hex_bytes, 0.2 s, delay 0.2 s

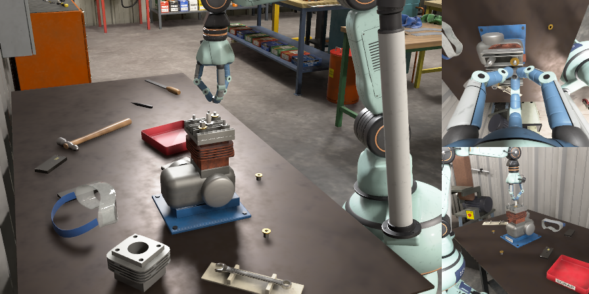R -15 411 1224, 0 100 0, 98 0 -19, 7, tips 0 -13 145, 9 5 145, -10 6 145. Base. Camera 711, 0 41 91, 100 0 0

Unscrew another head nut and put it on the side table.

728A3B8367F4812B16FFF8008257E17D77E37DA8297E87DA800800800
